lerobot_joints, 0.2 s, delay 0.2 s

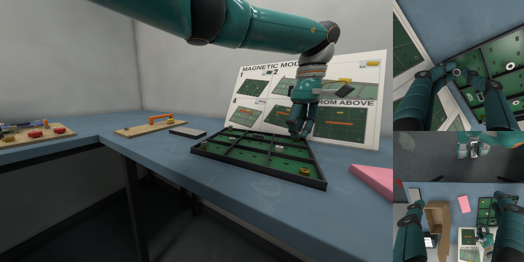R joints 144 77 -63 129 137 -101 2, 290 -150 1085, 0 0 -100, 0 100 0, 126, tips 0 -75 146, 12 74 147, -12 74 147. L joints 118 24 -81 46 -85 87 -161, 637 1 833, 1 0 -100, -88 47 -1, 7, tips 0 13 146, 12 -12 147, -12 -12 147. Torso joints 371. Base. Head 33 16. Camera 172 50 941, 81 52 -27, 54 -84 0
{"right_j1.pos": 144.1, "right_j2.pos": 76.8, "right_j3.pos": -62.6, "right_j4.pos": 128.8, "right_j5.pos": 136.7, "right_j6.pos": -101.3, "right_j7.pos": 2.4, "right_grip.pos": 100, "right_thumb_x.pos": 0.0, "right_thumb_y.pos": -74.9, "right_thumb_z.pos": 145.6, "right_index_x.pos": 11.5, "right_index_y.pos": 73.6, "right_index_z.pos": 146.7, "right_middle_x.pos": -11.5, "right_middle_y.pos": 73.6, "right_middle_z.pos": 146.7, "left_j1.pos": 118.5, "left_j2.pos": 24.4, "left_j3.pos": -80.6, "left_j4.pos": 46.4, "left_j5.pos": -85.4, "left_j6.pos": 86.9, "left_j7.pos": -161.0, "left_grip.pos": 6, "left_thumb_x.pos": 0.0, "left_thumb_y.pos": 12.6, "left_thumb_z.pos": 145.7, "left_index_x.pos": 11.5, "left_index_y.pos": -11.8, "left_index_z.pos": 146.6, "left_middle_x.pos": -11.5, "left_middle_y.pos": -12.0, "left_middle_z.pos": 147.0, "t1.pos": 371.0, "forward.pos": 0.0, "left.pos": 0.0, "turn_left.pos": 0.0, "pan.pos": 32.6, "tilt.pos": 15.6}

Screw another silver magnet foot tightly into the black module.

{"right_j1.pos": 144.0, "right_j2.pos": 76.8, "right_j3.pos": -62.7, "right_j4.pos": 128.9, "right_j5.pos": 136.7, "right_j6.pos": -101.2, "right_j7.pos": 2.4, "right_grip.pos": 100, "right_thumb_x.pos": 0.0, "right_thumb_y.pos": -74.9, "right_thumb_z.pos": 145.6, "right_index_x.pos": 11.5, "right_index_y.pos": 73.6, "right_index_z.pos": 146.8, "right_middle_x.pos": -11.5, "right_middle_y.pos": 73.6, "right_middle_z.pos": 146.8, "left_j1.pos": 119.0, "left_j2.pos": 24.0, "left_j3.pos": -82.2, "left_j4.pos": 45.5, "left_j5.pos": -83.9, "left_j6.pos": 86.3, "left_j7.pos": -127.2, "left_grip.pos": 16, "left_thumb_x.pos": 0.0, "left_thumb_y.pos": 17.8, "left_thumb_z.pos": 145.7, "left_index_x.pos": 11.5, "left_index_y.pos": -19.0, "left_index_z.pos": 146.5, "left_middle_x.pos": -11.5, "left_middle_y.pos": -18.6, "left_middle_z.pos": 146.9, "t1.pos": 371.7, "forward.pos": 0.0, "left.pos": 0.1, "turn_left.pos": 0.0, "pan.pos": 32.4, "tilt.pos": 15.6}
